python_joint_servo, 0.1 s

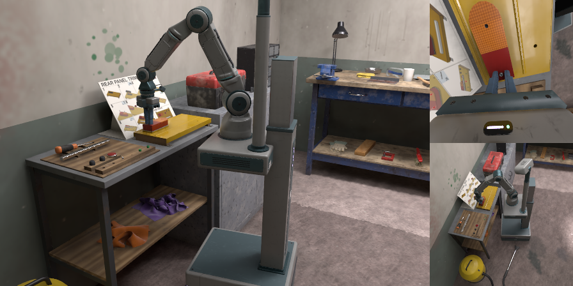R joints -28 19 -22 121 11 42 110, 466 65 940, 0 0 -100, -93 36 0, 14. Torso joints 504. Base. Camera -360 1606 1433, 29 -90 -33, -95 -31 0
arm.servo_j([-0.488, 0.339, -0.384, 2.111, 0.192, 0.728, 1.922])
arm.gripper.move(0.014)
torso.move(0.504)
base.move(0.000, 0.000, 0.000)

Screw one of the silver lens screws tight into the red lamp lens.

arm.servo_j([-0.397, 0.329, -0.275, 2.109, 0.134, 0.724, 1.481])
